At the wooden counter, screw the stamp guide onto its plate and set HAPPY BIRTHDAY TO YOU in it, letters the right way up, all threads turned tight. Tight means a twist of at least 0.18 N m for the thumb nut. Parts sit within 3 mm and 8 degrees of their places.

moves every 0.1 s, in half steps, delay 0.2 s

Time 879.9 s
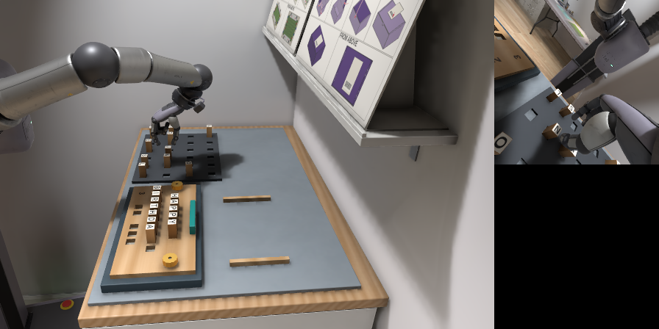C528 R446614501500600499401500487016t512519604i513559605m506536562r492534555e425551454

R494508529
R496524511
R499546504
R500554500
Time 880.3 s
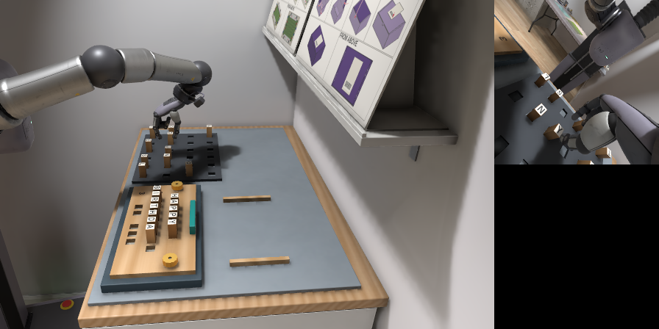C528 R445616509500600499401500487016t512519604i513559605m506536562r492534555e424554460

R498550500
R498532500
R496516499
R498504500
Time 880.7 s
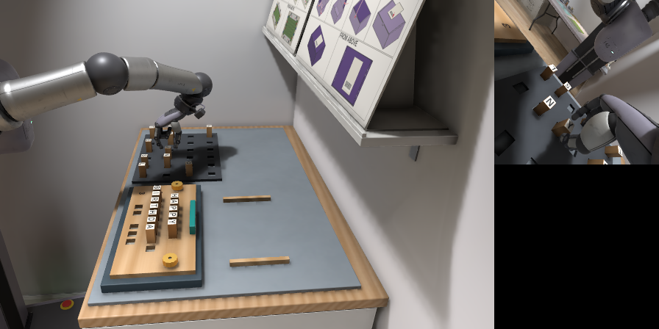C528 R446624509500600499401500487016t512519604i513559605m506536562r492534555e425558461

R498500500
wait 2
R498498500500506500500t500505500i499495500
R498498500500508500500
R498498500500508500500t500505500i500495500
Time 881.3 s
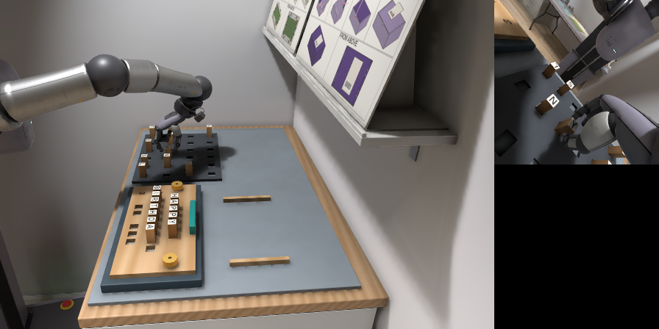C528 R446625509500600500401500487015t512520604i513558605m506536562r492534555e425558461

Rt500504500i501494500
Rt500504500i501494500
Rt500504500i501494500
Rt500503499i500496499
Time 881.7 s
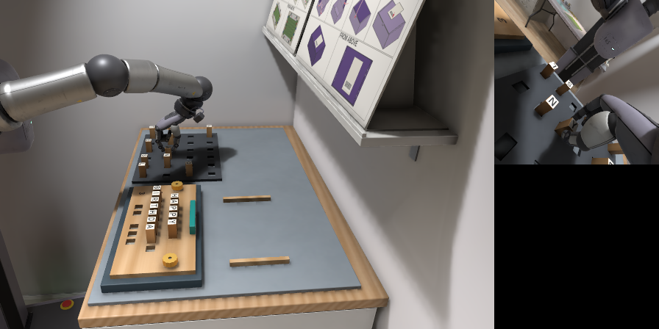C528 R446625509500600500400500491007t513525605i513553606m506536562r492534555e425558460

R498496500t501509497i501491496m500500498r500500498
R498480500500502498500t501514495i502487494m500500497
R497460495500504498500t501515495i502487495r500500497
R491430482500514500500m500500497
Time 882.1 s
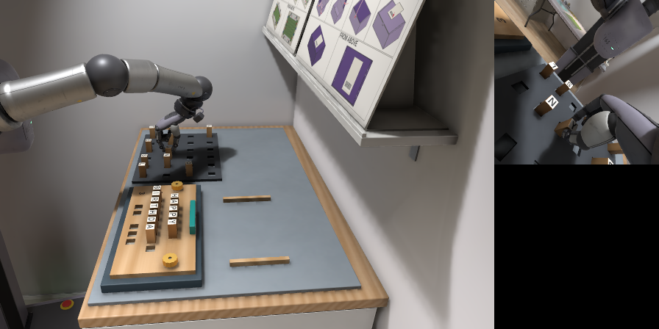C528 R446624509500600500400500491005t513526604i513550605m506536560r492534554e425558460

R487412463500528500500r500500498
R481410439500546500500i502486495m500500497r500500498
R477426420500562500500r500500498
R471454407500572500500e470446352
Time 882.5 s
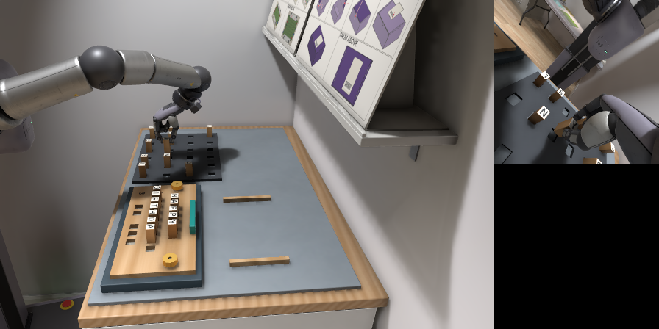C528 R444611504501600500400501505005t512526604i513551605m506537557r492534551e424548450

R470478403502576500500m500500498r500500498
R472492403502576500500
R475498406500576502500
R477498406500576502500m500501498r500501498
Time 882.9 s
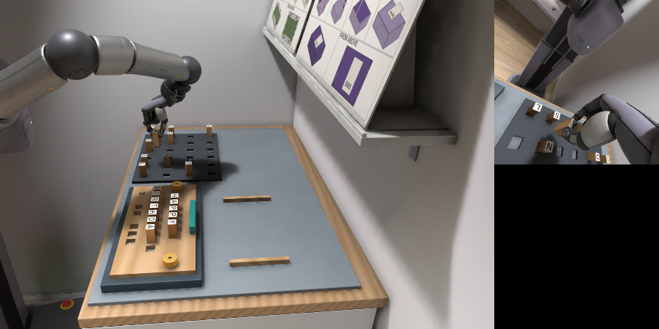C528 R440605487501600500412501547005t512526604i513551605m506537555r492534549e417540424

R481498407500576502500
R486498406500576500500
R489500410500574500500
R492500427500562500500t502513496r500501500
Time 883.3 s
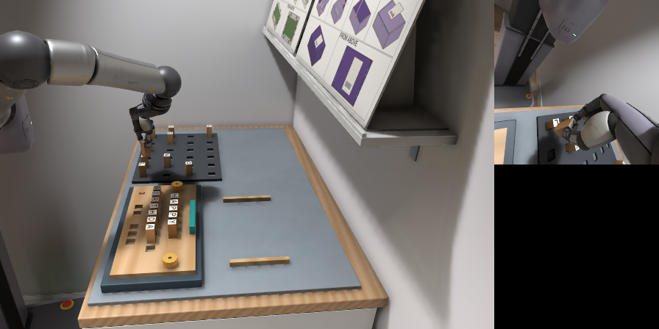C528 R437605472500600500438500578005t512526604i513551605m506538553r492535547e405539402

R495500444500548502500
R498498457498536502500e456526453
R499498463498530502500e469576439
R500498459500534500500
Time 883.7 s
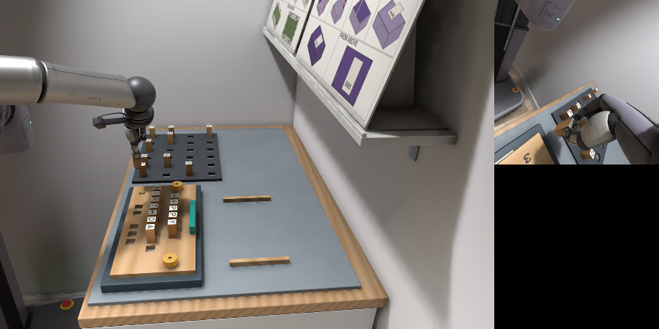C528 R436605460500600501469499595005t513526604i513551605m506538553r492535547e393543389

R504500448500544500500
R511500435500556498500
R514500425498566500500e456692477
R518500418498572500500e449638492
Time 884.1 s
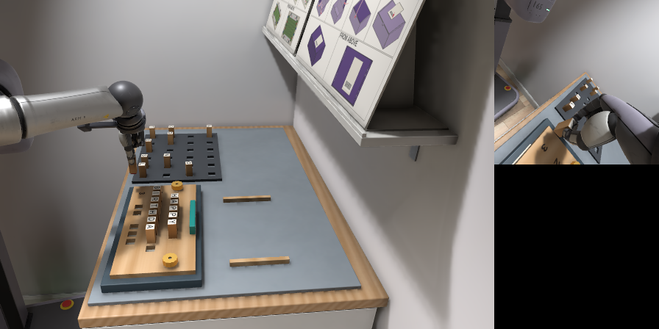C528 R436605452500600501490499599005t513526604i513551605m506538553r492536547e388573377

R523500411498576502500e440586493
R526500407498578502500e440552493
R530498408498578500500e444534493
R534498411498578500500
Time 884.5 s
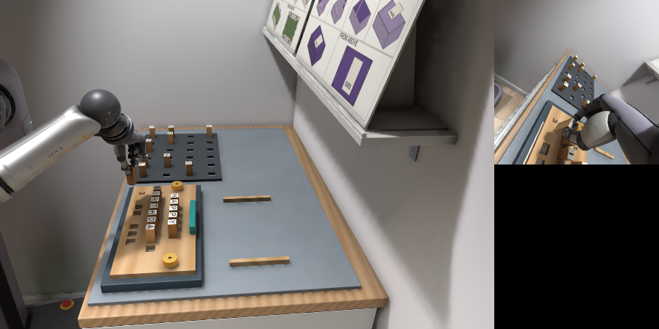C528 R440605436500600501537499593005t513526604i513551605m506538553r492536547e379593376

R537498413498578500500
R539500414500576500500
R543498415500576500500
R545500413500576500500
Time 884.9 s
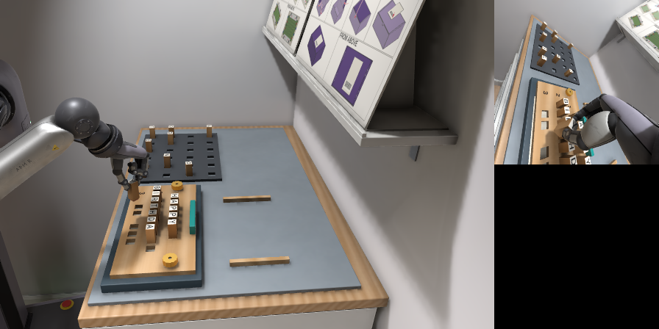C528 R446605420500600500575500566005t513526604i513551605m506538553r492536547e372597375

R544498419498572500500
R543498427498566500500
R533502443498552500500
R524506462498536500500
